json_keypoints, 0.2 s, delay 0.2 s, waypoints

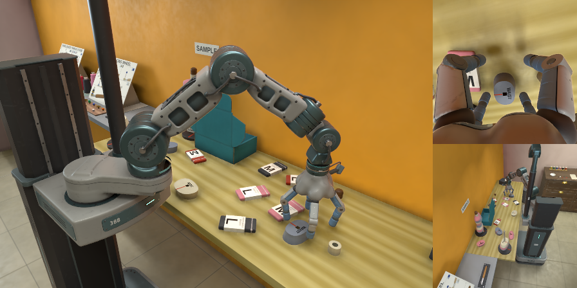R 510 400 42, 0 0 -100, 49 -87 0, 106, tips 0 -63 157, 62 0 158, 0 62 158, -62 0 158. Base. Camera 795 -310 634, -60 66 -44, 74 67 -1
{"arm": {"points": [510.2, 400.0, 161.8, 479.4, 454.8, 41.7, 540.7, 344.6, 41.9], "thumb": [0.0, -62.7, 157.3], "index": [62.5, 0.0, 157.7], "middle": [0.0, 62.4, 157.8], "ring": [-62.3, 0.0, 157.8]}, "base": [0.0, 0.0, 0.000]}

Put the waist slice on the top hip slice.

{"arm": {"points": [510.0, 399.6, 139.8, 484.5, 445.2, 19.9, 535.6, 354.2, 19.8], "thumb": [0.0, -50.2, 157.3], "index": [50.5, 0.0, 157.7], "middle": [0.0, 51.2, 157.8], "ring": [-51.0, 0.0, 157.8]}, "base": [0.5, 0.0, 0.000]}
